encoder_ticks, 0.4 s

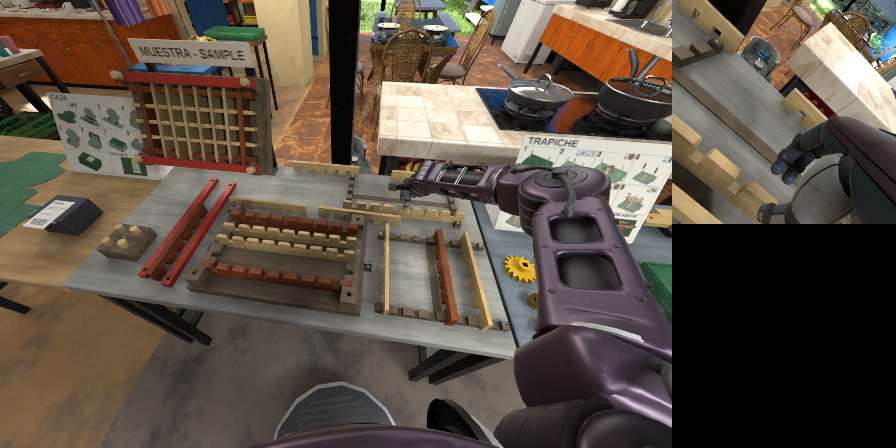R joints 88 41 -120 67 63 -36 65, 638 -298 75, 0 0 -100, 96 -26 0, 25, tips 12 21 105, 20 58 105, 5 58 105, -8 34 55, -18 33 49. Torso joints 710. Base. Camera 128 -12 607, 64 -8 -76, -12 -99 0
3048,2517,680,2809,2768,1636,2788,25,12,21,105,20,58,105,5,58,105,-8,34,55,-18,33,49,710,0,0,2048

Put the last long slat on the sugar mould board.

3018,2503,683,2782,2748,1648,2806,25,12,21,105,20,57,105,5,58,105,-9,34,55,-18,34,49,710,0,0,2048
